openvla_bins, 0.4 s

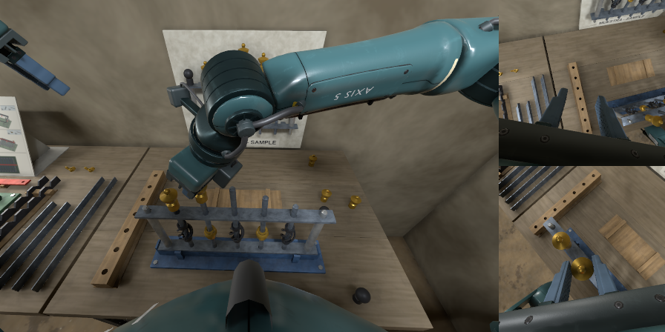R -94 32 350, -39 47 79, 52 -59 62, 32. L -376 -155 368, 18 39 90, 89 31 -32, 44. Base. Head 0 43. Camera 564, 0 -73 -69

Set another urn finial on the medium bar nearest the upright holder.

128 132 131 128 128 128 2 128 128 128 128 128 128 102 128 128 128 128 128
